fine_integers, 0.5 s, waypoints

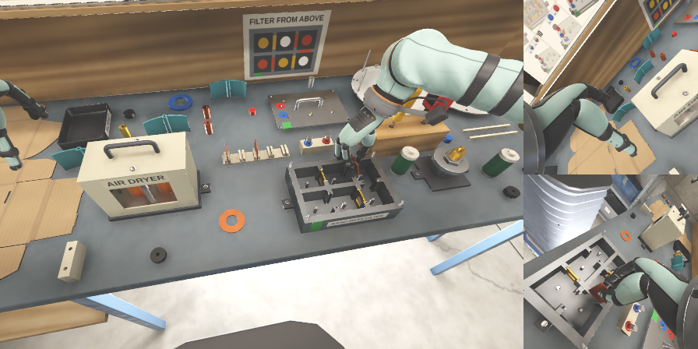R 439 -273 943, -5 -27 -96, -9 96 -27, 0, tips 13 34 104, 20 46 105, 5 45 105. L 459 260 1076, 0 0 -100, -100 1 0, 81, tips 13 10 103, 18 -89 104, 3 -90 105. Base. Head -10 46. Camera 142 -15 1348, 58 -13 -81, -18 -98 3
43923,-27327,94261,1197,-30489,4205,0,1331,3376,10406,1968,4576,10518,538,4538,10515,45919,25957,107577,22120,-22291,8,8060,1273,1031,10332,1782,-8904,10426,344,-8953,10525,0,0,0,-1829,8009

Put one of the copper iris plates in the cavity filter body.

43923,-27327,93461,1987,-30534,4409,0,1417,4130,10103,1901,4220,10385,511,4214,10376,45961,26007,107541,22211,-22181,-18,8060,1273,1031,10332,1782,-8904,10426,344,-8953,10525,-61,-10,0,-1827,8010
